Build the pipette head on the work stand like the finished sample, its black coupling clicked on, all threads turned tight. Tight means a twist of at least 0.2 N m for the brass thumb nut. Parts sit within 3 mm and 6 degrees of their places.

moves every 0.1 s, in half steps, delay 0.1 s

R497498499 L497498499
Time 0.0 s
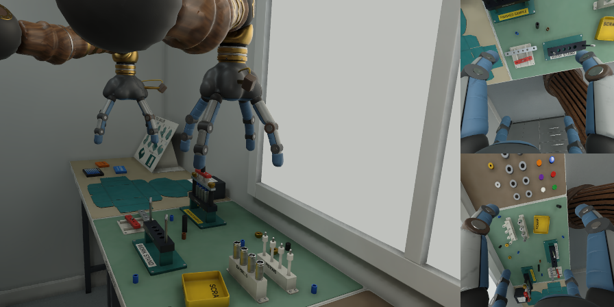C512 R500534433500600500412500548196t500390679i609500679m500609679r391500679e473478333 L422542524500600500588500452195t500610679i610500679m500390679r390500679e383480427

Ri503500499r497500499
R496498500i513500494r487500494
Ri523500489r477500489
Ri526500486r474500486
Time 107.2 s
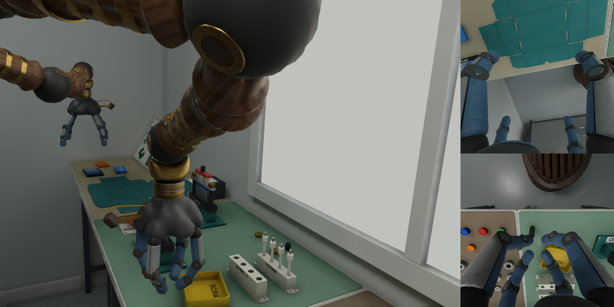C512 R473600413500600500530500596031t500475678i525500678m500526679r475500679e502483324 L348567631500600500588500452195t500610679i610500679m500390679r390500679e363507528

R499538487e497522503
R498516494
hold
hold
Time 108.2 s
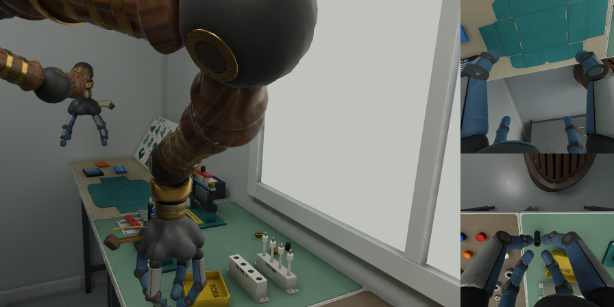C512 R474607411500600500530500595031t500475678i525500678m500526679r475500679e501485324 L348567631500600500588500452195t500610679i610500679m500390679r390500679e363507528

hold
R497524499
R497548499
R496556500
R496550500
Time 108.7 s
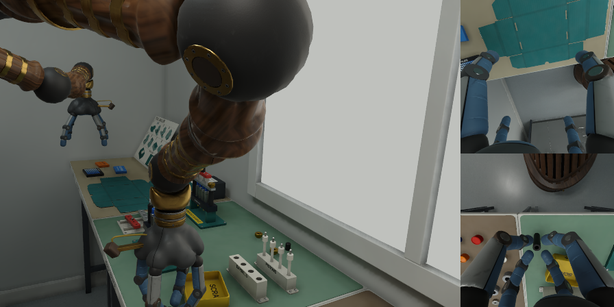C512 R474612411500600500530500595031t500475678i525500678m500526679r475500679e501489325 L348567631500600500588500452195t500610679i610500679m500390679r390500679e363507528

R497530499
R497510499
hold
hold
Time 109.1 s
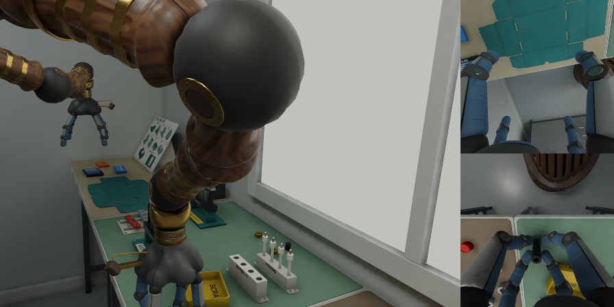C512 R473620411500600500530500595031t500475678i525500678m500526679r475500679e500495326 L348567631500600500588500452195t500610679i610500679m500390679r390500679e363507528

hold
Rt500502501i498500501m500497500r502500501
Rt500504501i496500501m500495500r504500501
Rt500504500i495500500m500494500r505500500
Rt500506500i494500500m500494500r506500500
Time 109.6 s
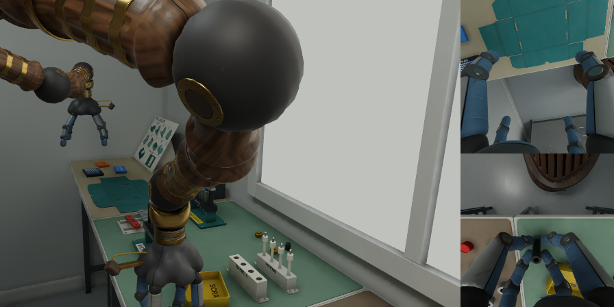C512 R473620411500600500530500595026t500478679i523500680m500523679r477500680e500495326 L348567631500600500588500452195t500610679i610500679m500390679r390500679e363507528

Rt500506499i494500499m500494499r506500499
Rt500505500i494500500m500494500r506500500
Rt500505500i494500500m500494500r506500500
Rt500499500i497500500m500499500r501500500
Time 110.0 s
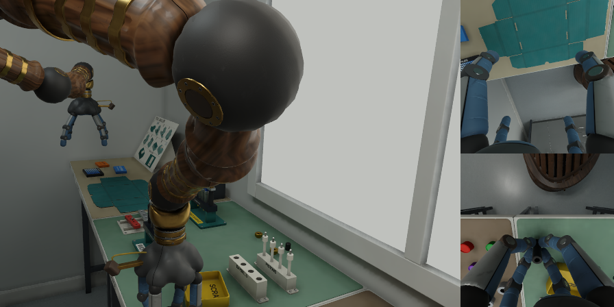C512 R473619411500600500530500595015t500483679i517500680m500518680r482500680e500495326 L348567631500600500588500452195t500610679i610500679m500390679r390500679e363507528

Rt500504497i494500496m500493496r507500496
Rt500508495i489500493m500488492r513500492
R497494499t500512493i485501490m500484490r517500489
R496472502t500511494r516500490
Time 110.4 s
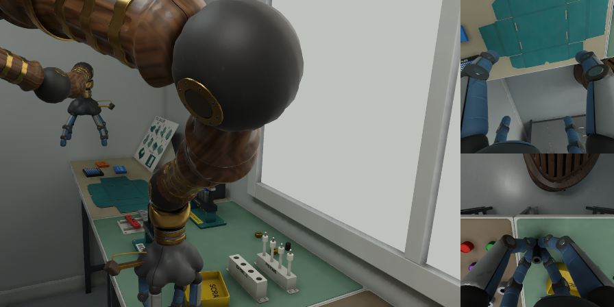C512 R473619411500600500530500595013t500483679i516499679m500516679r483500679e500495326 L348567631500600500588500452195t500610679i610500679m500390679r390500679e363507528

R495448509i486501492m499486492r515499491
R491428532
R487418557m498486492
R483428580
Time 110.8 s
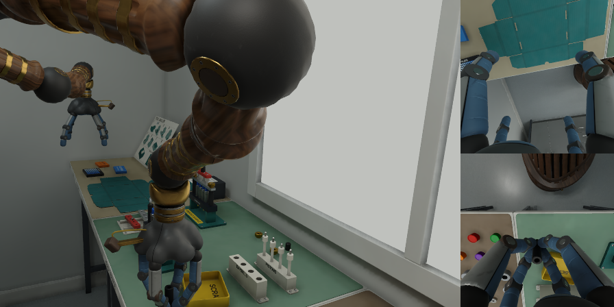C512 R473607416500600500530500595012t500484678i516499678m501516679r484501679e502490327 L348567631500600500588500452195t500610679i610500679m500390679r390500679e363507528

R480442594
R478450600e545518605
R478452600e541516611
R477452598e534516609
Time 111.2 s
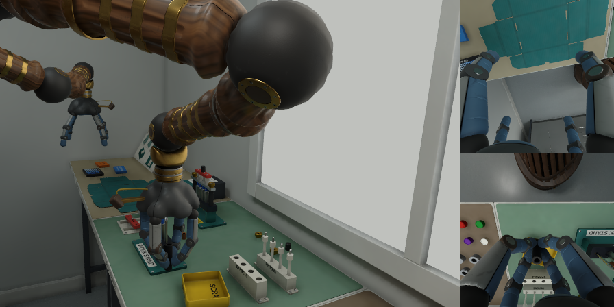C512 R469594436500600500530500595012t500484678i516499678m501516679r484501679e511491344 L348567631500600500588500452195t500610679i610500679m500390679r390500679e363507528

R477452598e528512612
R478454600
R478456600
R478458600
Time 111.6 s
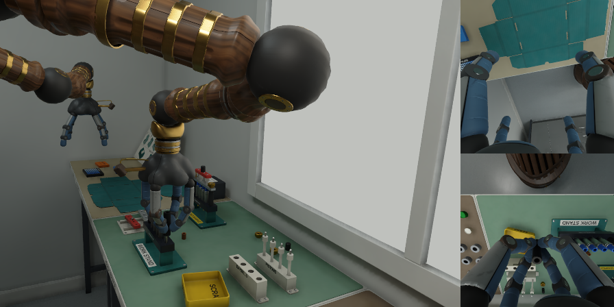C512 R464583461500600500530500595012t500484678i516499678m501516679r484501679e518494374 L348567631500600500588500452195t500610679i610500679m500390679r390500679e364508528

R478462595
R482480572
R488496546i486502492m498486492r515498492
R494502522e499500529
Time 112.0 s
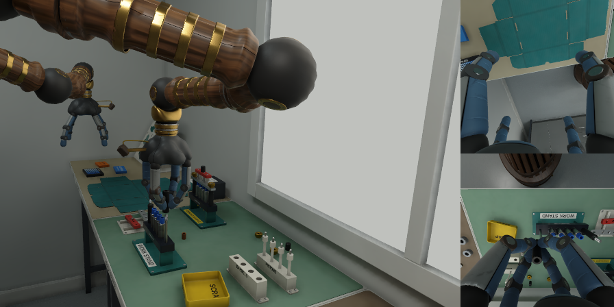C512 R460578477500600499530501595012t500484678i516499678m501516679r484501679e518494389 L348567631500600500588500452195t500610679i610500679m500390679r390500679e364508528

hold
hold
hold
hold
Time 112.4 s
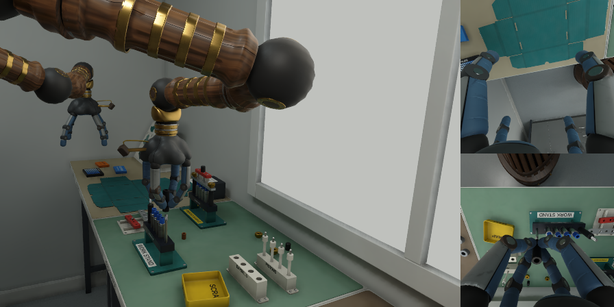C512 R460579478500600500530500595012t500484678i516500678m500516679r483500679e518494392 L348567631500600500588500452195t500610679i610500679m500390679r390500679e364508528

hold
R497506499501500497500
R497514499502498495500
R495516498
R497514497
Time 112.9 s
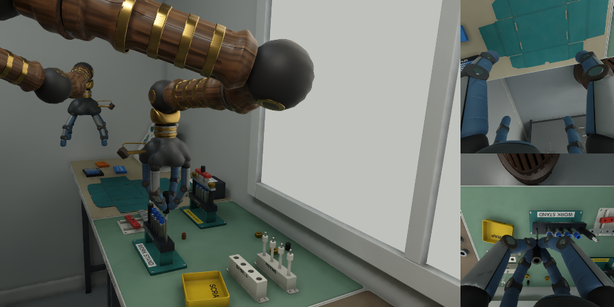C512 R460581478501600501529499596012t500484678i516500678m500516679r483500679e518495393 L348567631500600500588500452195t500610679i610500679m500390679r390500679e364507528

R497508499
R497502499
hold
hold
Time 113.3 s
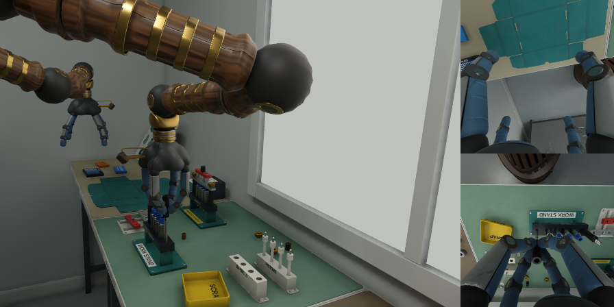C512 R460583478502600501529498596012t500484678i516500678m500516679r483500679e517496393 L348567631500600500588500452195t500610679i610500679m500390679r390500679e364507528

R497518499
R497540499
R497560499
R497570499e488534507
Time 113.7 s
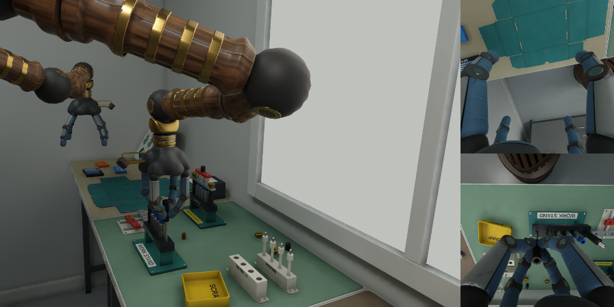C512 R460587478502600501529499596012t500484678i515500678m500516679r483500679e517499393 L348567631500600500588500452195t500610679i610500679m500390679r390500679e364507528

R497562499i487500492m497486492r515498491e490528508
R497546499
R497524499
hold
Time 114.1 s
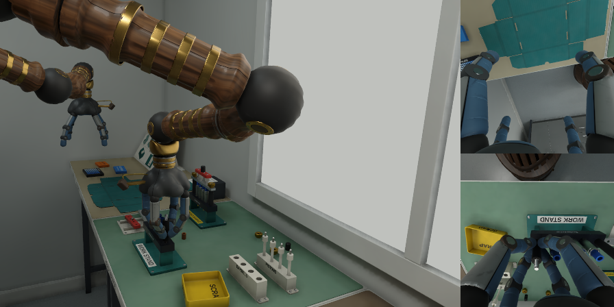C512 R460602478502600501529499596012t500484678i515499678m499516679r483500679e514506393 L348567631500600500588500452195t500610679i610500679m500390679r390500679e364508528

hold
hold
R497500499t500505497i494501497m499493496r508499496
Rt500499500i499500500m500499500r501500500
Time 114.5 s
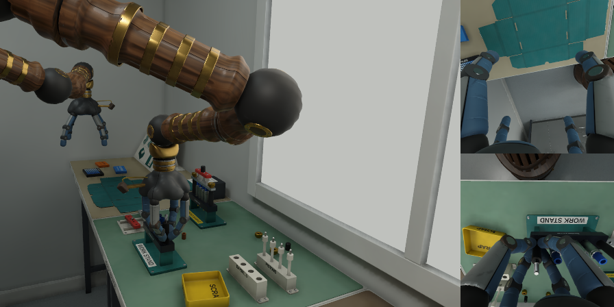C512 R460602478502600501529498596012t500484678i515499678m499516679r483500679e514506393 L348567631500600500588500452195t500610679i610500679m500390679r390500679e364508528

Ri501500500m500501500r499500500
Rt500498500i502500500m500501500r498500500
Ri502500499m500502499r498500499
Rt500497500i503500500m500503500r498500500
Rm500503500r498500500
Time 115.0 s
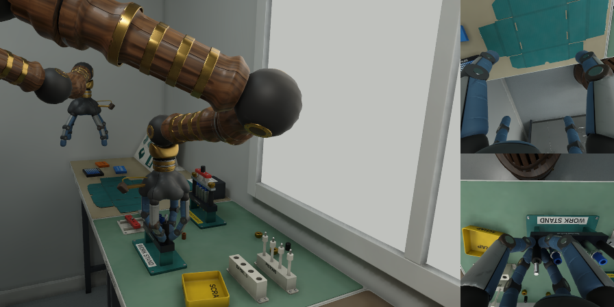C512 R460602478502600501529498596017t500481679i518499678m500518679r480500679e514506393 L348567631500600500588500452195t500610679i610500679m500390679r390500679e364508528

hold
R499486498i501500500
R499464498i501501500m500501500
R497438499i501501500
R496416502i501501501e513458512
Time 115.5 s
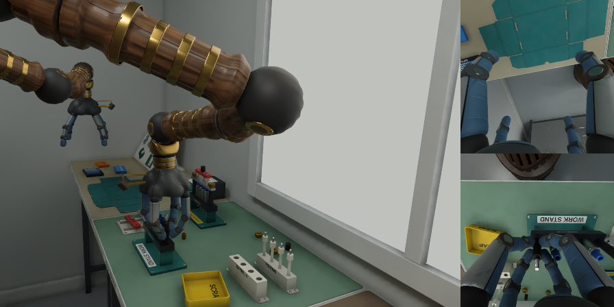C512 R460597478502600501529498596022t500479679i520500678m500521679r479500679e515503392 L348567631500600500588500452195t500610679i610500679m500390679r390500679e364508528

R491418510500498500500e513458521
R487440522498494501500e506470536
R485470532498490501500
R484496539500488500500
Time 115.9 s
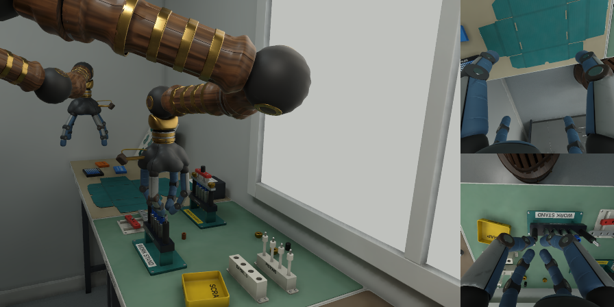C512 R459583481502600501527498596023t500479679i521500679m500521679r479500679e517496396 L348567631500600500588500452195t500610679i610500679m500390679r390500679e364507528

R485506532500490500500
R491504515
hold
hold
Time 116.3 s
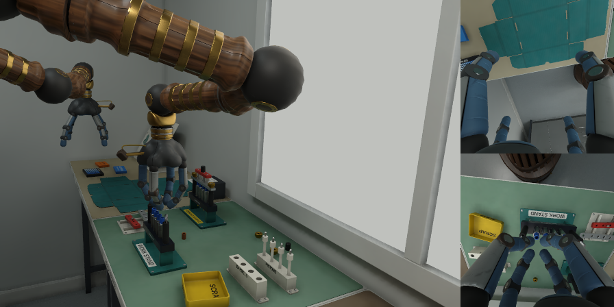C512 R456583487501600501520499598023t500479679i521500679m500521679r479500679e516496403 L348567631500600500588500452195t500610679i610500679m500390679r390500679e364507528

hold
hold
Rt500499500i501500500m500501500r499500500
Rt500487505i516500505m500513505r484500506
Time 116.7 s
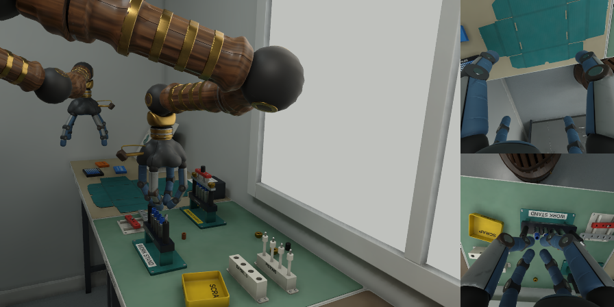C512 R456583487501600501521499598023t500479679i521500679m500521679r479500679e516496403 L348567631500600500588500452195t500610679i610500679m500390679r390500679e364508528

Rt500458509i557500509m500542508r443500509
Rt500433505i593500496m500570504r404500495
Rt500437499i598500480m500574496r402500479
Rt500450492i572500472m500552492r433500475
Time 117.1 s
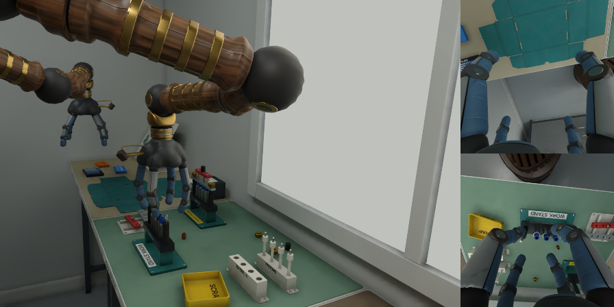C512 R456583487501600501521499598098t500440688i570500689m500557687r429500689e516496403 L348567631500600500588500452195t500610679i610500679m500390679r390500679e364507528

Rt500472492r468500482
Ri518500486r484500489
Rr489500491
R497498499t500501500
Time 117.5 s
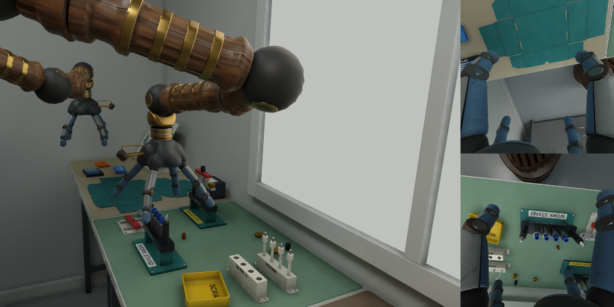C512 R456583487501600501521499598196t500390679i641500661m500608680r362500664e516496403 L348567631500600500588500452195t500610679i610500679m500390679r390500679e364507528

R497498503500498500500t500504500m500499499
R487496522500492500500t500506501i500500501m500496501r499500499
R478494548500484500500t500502500i501500500m500499500r499500500
R468494576499476498500
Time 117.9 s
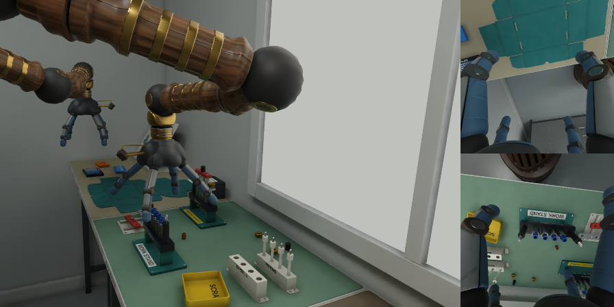C512 R455582490501600501516499599194t500393679i646500657m500607679r354500658e515496409 L348567631500600500588500452195t500610679i610500679m500390679r390500679e364507528

R459492596499472498500e472488613
R455490602500468500500e465484616
R455490602501468502500r499500499e459488607
R456490600501468502500r498500498e455492601
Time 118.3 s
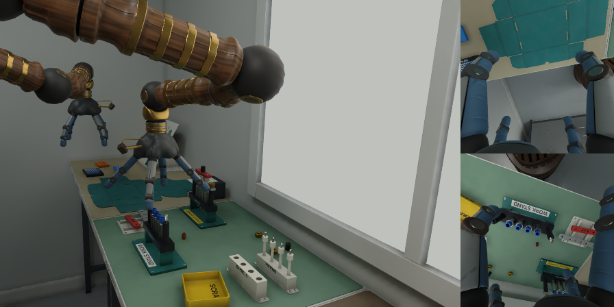C512 R448581509501600500497500600195t500393679i646500657m500607679r356500659e510494427 L348567631500600500588500452195t500610679i610500679m500390679r390500679e364508528

R459490601502468499500e447492599
R459492601502468499500e443490594
R460496598503470501500e440494587
R464516586503474501500e441506573
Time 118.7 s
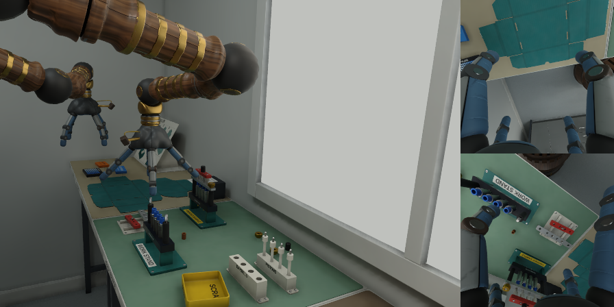C512 R438580531501600499472501596195t500393679i646500657m500607679r356500659e499491449 L348567631500600500588500452195t500610679i610500679m500390679r390500679e364508528

R470542570503478501500e442522560
R481574549502484499500e446538543
R489596531502490499500e451550529
R493608516503494501500e457558515
